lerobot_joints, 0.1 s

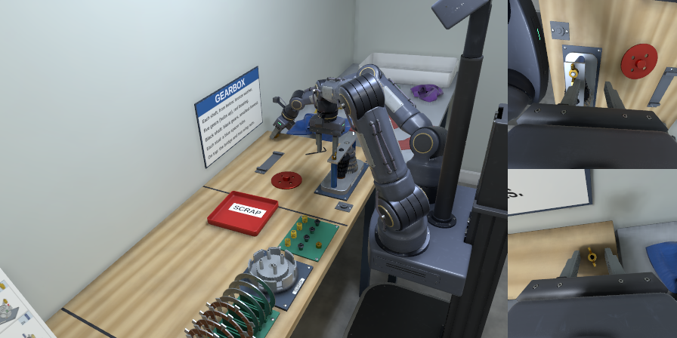R joints 18 55 19 60 -48 36 -164, 741 -310 18, 56 -2 -83, -4 -100 -1, 46. L joints -36 27 9 95 -19 73 -38, 371 -18 158, 0 0 -100, 100 -1 0, 46. Torso joints 455. Base. Camera -96 1165 860, 47 -71 -52, -86 -51 -9
{"right_j1.pos": 17.6, "right_j2.pos": 54.6, "right_j3.pos": 19.4, "right_j4.pos": 59.7, "right_j5.pos": -47.8, "right_j6.pos": 36.1, "right_j7.pos": -163.7, "right_grip.pos": 42, "left_j1.pos": -35.8, "left_j2.pos": 27.0, "left_j3.pos": 9.0, "left_j4.pos": 95.0, "left_j5.pos": -19.3, "left_j6.pos": 73.4, "left_j7.pos": -38.2, "left_grip.pos": 41, "t1.pos": 455.4, "forward.pos": 0.0, "left.pos": 0.0, "turn_left.pos": 0.0}

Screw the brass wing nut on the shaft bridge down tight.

{"right_j1.pos": 17.6, "right_j2.pos": 54.5, "right_j3.pos": 19.4, "right_j4.pos": 59.8, "right_j5.pos": -47.8, "right_j6.pos": 36.0, "right_j7.pos": -163.7, "right_grip.pos": 42, "left_j1.pos": -36.5, "left_j2.pos": 24.6, "left_j3.pos": 9.3, "left_j4.pos": 98.3, "left_j5.pos": -18.6, "left_j6.pos": 72.7, "left_j7.pos": -36.1, "left_grip.pos": 42, "t1.pos": 455.4, "forward.pos": 0.0, "left.pos": -0.1, "turn_left.pos": 0.0}
